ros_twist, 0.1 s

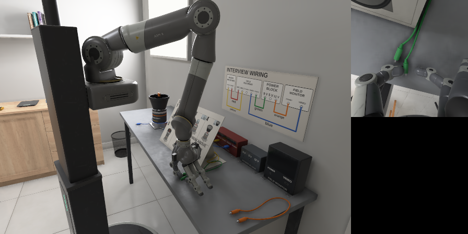R 288 -218 8, 0 -3 -100, 7 -100 3, 23, tips 0 -24 158, 30 125 157, 0 22 160, -30 124 158. Base. Camera -235 -783 579, 61 72 -33, 77 -64 1

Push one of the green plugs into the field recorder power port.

twist: {linear: {x: 0.009, y: -0.084, z: -0.002}, angular: {x: 0.00, y: 0.00, z: 0.00}}
gripper: {position: 0.023}
thumb: {thumb_x: 0.000, thumb_y: 0.000, thumb_z: 0.000}
index: {index_x: 0.000, index_y: 0.000, index_z: 0.000}
middle: {middle_x: 0.000, middle_y: 0.000, middle_z: 0.000}
ring: {ring_x: 0.000, ring_y: 0.000, ring_z: 0.000}
cmd_vel: {linear: {x: 0.000, y: 0.000}, angular: {z: 0.00}}
